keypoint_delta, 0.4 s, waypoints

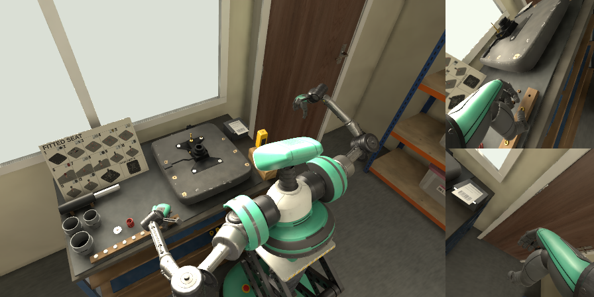R 434 899 1186, 13 99 5, -40 0 92, 62, tips 15 9 124, 21 85 126, 4 86 125, -12 86 122, -28 87 110. L -232 1126 657, 0 100 5, -7 5 -100, 9, tips 17 -30 106, 18 -64 108, 6 -44 74, -10 -41 66, -21 -39 60. Base. Camera 1914, 1 71 71, 100 -2 0

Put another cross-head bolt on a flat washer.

R500500500502500496498500504t500500500i500500500m500500500r500500500l499502499 L500511500t500500501i499500500m500500500l500500500 B500500500
